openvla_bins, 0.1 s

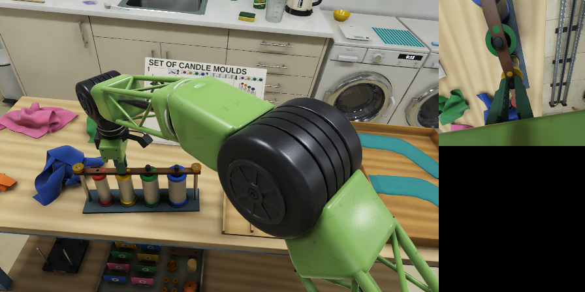R -261 66 807, -6 72 69, 7 69 -72, 12. Base. Camera 760, 8 -73 -68

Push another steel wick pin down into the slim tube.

128 128 128 128 128 128 60 128 128 128
